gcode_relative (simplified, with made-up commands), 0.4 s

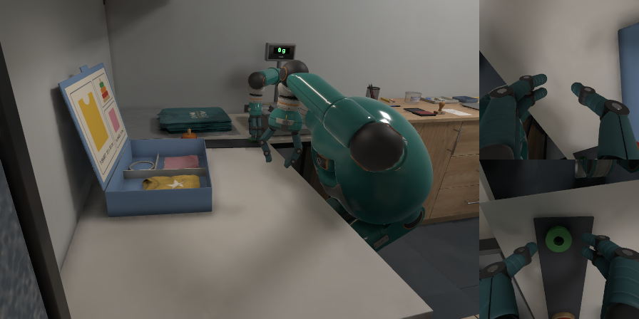R 326 -325 801, 1 1 -100, 7 100 1, 64, tips 0 -41 145, 12 40 146, -12 40 146. L 409 170 901, 9 1 -100, 88 -47 7, 35, tips 0 27 145, 12 -26 146, -12 -26 146. Base. Camera 732 903 1243, -25 -88 -40, -97 26 4

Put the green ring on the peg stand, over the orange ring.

T1 G91 G1 X-1.3 Y0.6 Z-1.7 A0.0 B0.0 C0.0 S64.9
T2 G91 G1 X0.0 Y0.0 Z0.0 A0.0 B0.0 C0.0 S35.5
